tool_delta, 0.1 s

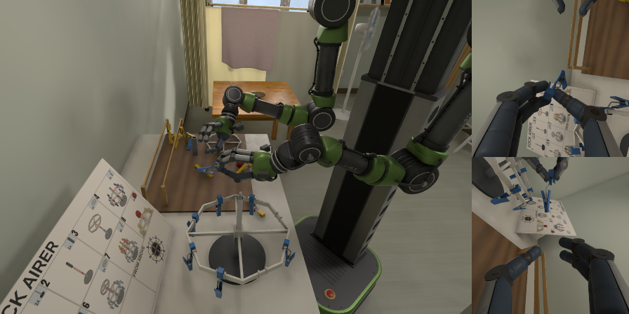R -85 483 738, -46 6 -89, -25 -97 6, 27, tips 0 -23 145, 12 22 147, -12 22 146. L -26 444 573, -97 15 17, 16 99 1, 2, tips 0 11 145, 12 -11 147, -12 -5 145. Base. Camera 662, 2 58 81, 100 -3 0

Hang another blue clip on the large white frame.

R473511471508508463500t500500500i500500500m500499500 L452453473494502517498t500496498i500509496m500501500 B500500500
